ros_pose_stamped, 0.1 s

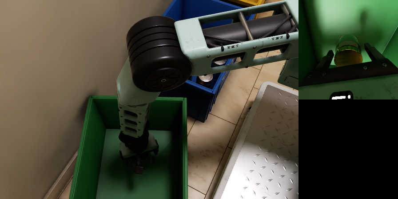R 589 148 64, 0 0 -100, 69 73 0, 96. Camera 369 382 987, 29 -42 -86, -87 -49 -5
pose: {position: {x: 0.5887, y: 0.1475, z: 0.0638}, orientation: {x: 0.369, y: 0.929, z: -0.002, w: 0.002}}
gripper: {position: 0.0964}

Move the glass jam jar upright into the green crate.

pose: {position: {x: 0.5887, y: 0.1475, z: 0.0851}, orientation: {x: 0.369, y: 0.930, z: -0.001, w: 0.002}}
